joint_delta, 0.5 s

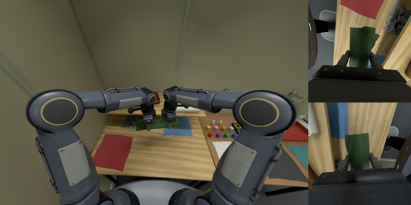R joints -19 29 5 95 -23 66 -62, 451 -88 309, 0 0 -100, -99 -13 0, 59. L joints -23 32 9 95 -24 66 -39, 437 35 309, 0 0 -100, 99 12 0, 60. Torso joints 595. Base. Head 0 42. Camera 58 0 836, 74 0 -67, 0 -100 0

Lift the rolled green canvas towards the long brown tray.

R500499500500500501499498 L500500500500500500501498 B508510505 E500500
